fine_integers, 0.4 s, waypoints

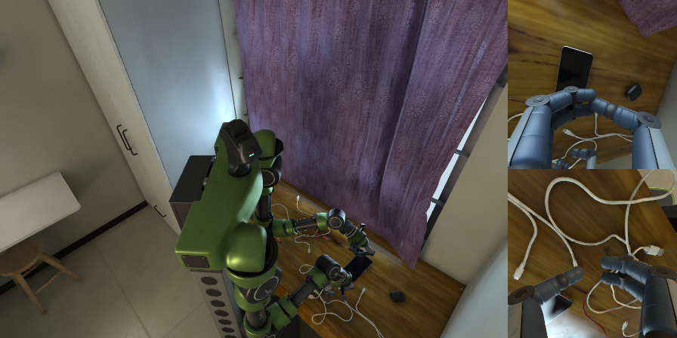R 375 10 39, -7 3 -100, -99 -13 6, 21, tips 0 -20 130, 12 19 131, -12 18 131. L 505 154 116, 35 -6 -93, 77 -55 33, 0, tips 0 4 128, 12 -4 130, -12 -4 130. Base. Camera 192 -611 1279, -15 76 -64, 99 11 -9
37542,1048,3883,23481,-20560,-1156,2143,0,-2005,12987,1152,1858,13073,-1151,1838,13063,50543,15443,11602,25516,13528,4202,0,0,401,12796,1152,-418,13009,-1152,-418,13009,0,0,0

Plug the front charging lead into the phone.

38194,1411,2875,23798,-19858,-662,2159,0,-1998,12993,1151,1895,13091,-1152,1829,13036,50531,15433,11607,25516,13525,4197,0,0,494,12785,1151,-351,12971,-1152,-351,12971,8,-12,-2
